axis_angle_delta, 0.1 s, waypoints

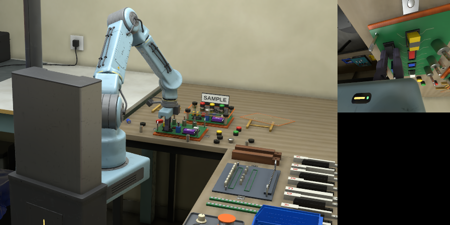R 554 47 34, -1 1 -100, 97 24 0, 13. Base. Camera -1338 -1069 775, 82 48 -30, 52 -85 4

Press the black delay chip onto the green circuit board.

position: 0.0 0.0 0.0; rotation: -0.92 0.39 -0.04 0.3; gripper: 0.0
base: 0.0 0.0 0.0
